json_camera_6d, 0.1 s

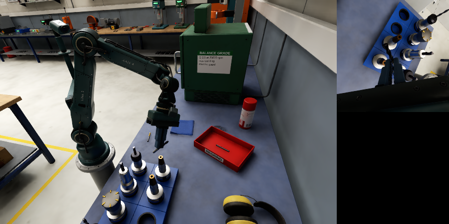R -33 118 623, -17 98 10, -84 -9 -54, 6. Camera 662, -7 -82 -57
{"arm": {"position": [-0.033, 0.118, 0.623], "rotation": [0.517, 0.174, -0.838, -0.840, -0.087, -0.536], "gripper": 0.006}}

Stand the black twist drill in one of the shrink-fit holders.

{"arm": {"position": [-0.038, 0.123, 0.592], "rotation": [0.173, 0.133, -0.976, -0.968, -0.161, -0.193], "gripper": 0.000}}
